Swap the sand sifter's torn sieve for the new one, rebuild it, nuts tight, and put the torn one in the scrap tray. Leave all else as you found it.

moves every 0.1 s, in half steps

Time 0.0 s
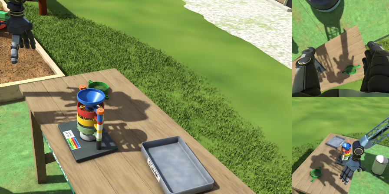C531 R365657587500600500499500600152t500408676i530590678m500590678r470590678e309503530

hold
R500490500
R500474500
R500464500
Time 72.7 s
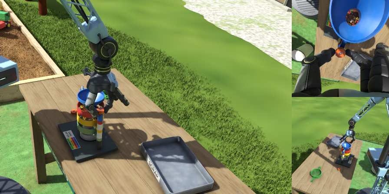C531 R475667492500600500574500568030t500472676i530611668m500525677r470615665e411507459

R500500500500606500500t500497500
R500498500500606500500m500502500
R500498500500604500500i500505497m500502500r500504497
R498500499500604500500t500503500i500513489m500499501r500510492
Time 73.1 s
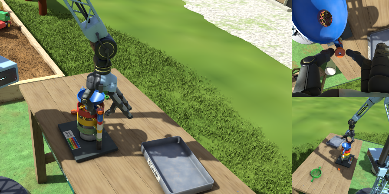C531 R475667492500600500600500495035t500469676i530613667m500527677r470616664e410504469

R500500500500604500500t500504500m500497501
R499498502500584500500t500504500
R500498500500536500500t500499500m500495500
R500500500500480500500t500503499i500504496m500495498r500502498
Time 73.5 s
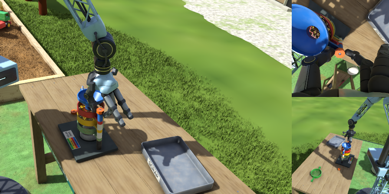C531 R475667492500600501588500452029t500471676i530620661m500523678r470622659e409504477

R501500498500432500500t500509497i500501499m500486495r500498501
R500500500500404500500t500517494i500497502m500478490r500495504
R500500500500396500500t500519493i500494505m500475489r500493506
R498500499500394500500t500519494i500494505m500474489r500494505
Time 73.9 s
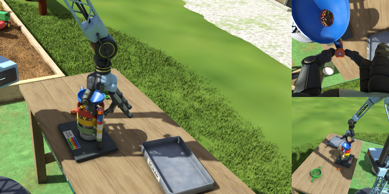C531 R475667492500600500600500510025t500473675i530614666m500521677r470615665e410505469

R500498497500394500500i500496503r500495503
R500498497500396500500t500514496m500480493r500497502
R500498497500396500500t500504499i500501500m500493498r500502499
R500500497500400500500t500499500i500502498m500499500r500507495
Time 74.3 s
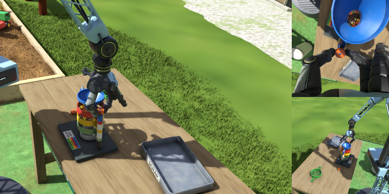C531 R475667492500600500556500583026t500474675i530612668m500523678r470609669e411506459

R500500497500442500500t500498500m500500499
R500500497500496500500i500502499
R500500500500550500500t500498500i500502499m500499499r500501499
R500500500500588500500t500497499i500504497m500500499
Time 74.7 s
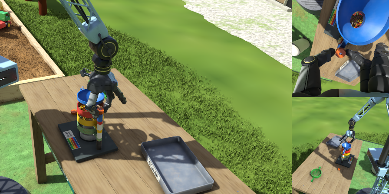C531 R475667492500600500562500578029t500472675i530612668m500524677r470614666e411507458

R500500500500604500500t500498500
R500500500500606500500t500499500r500500501
R498498499500604500500r500499501
R498498499500604500500t500498501i500506495m500503502r500503498e492494539
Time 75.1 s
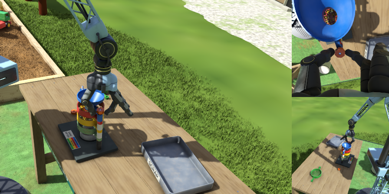C531 R475667492500600500599500511031t500470675i530610669m500525677r470614666e410505468

R500500500500604500500t500502501i500515488m500500502r500510491
R500500500500604500500t500504500m500498501
R500498500500576500500t500504500m500495500
R500498500498524499500t500502500i500505495m500496499
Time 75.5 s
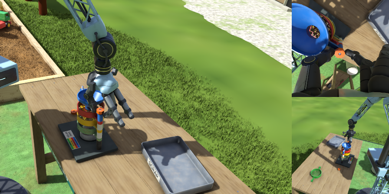C531 R475667492500600500587501452029t500471676i530623659m500524678r470619662e409504476

R501500498498470499500t500507498i500499501m500489496r500503497
R500500500500426500500t500514495i500495505m500480492r500499500
R500500500500402500500t500519493i500493506m500475489r500496503
R498500499500394500500i500492506r500495504
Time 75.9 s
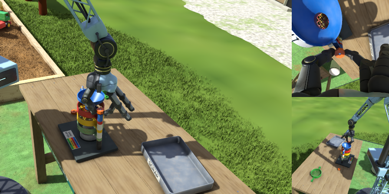C531 R475667492500600500600500504024t500473675i530619662m500521677r470613667e409504472

R498498499500394500500t500519494i500492506m500474489r500496503
R500498497502394501500i500492506r500497502
R500500497502394501500t500512496i500496503m500482493r500499501
R500500497500394500500t500502499i500502498m500495499r500501499
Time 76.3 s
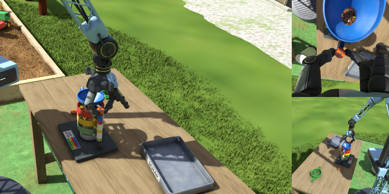C531 R475667492500600500567500574024t500474675i530611668m500522677r470610669e411506461

R500498497500408500500t500499500i500505496m500499500
Rt500499500m500500499
R501500496500498500500t500499500m500500499r500503498
Rt500498500m500499499
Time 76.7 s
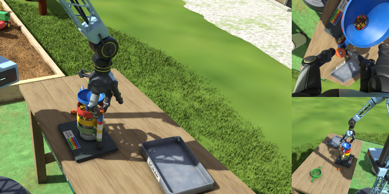C531 R475667492500600500545500589029t500473675i530616664m500525677r470608670e411507456

Rt500496500m500501500
hold
Rt500498500
R499500502500512500500t500500499m500500499
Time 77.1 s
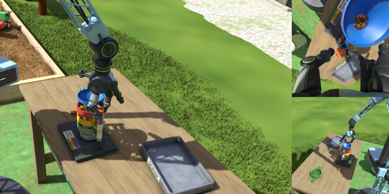C531 R475667492500600500546500589033t500469675i530616664m500526678r470611669e411507456

R499500502500550500500t500501500
R500498503500586500500
R502498501500602500500
R500498500500604500500i500501499r500502499
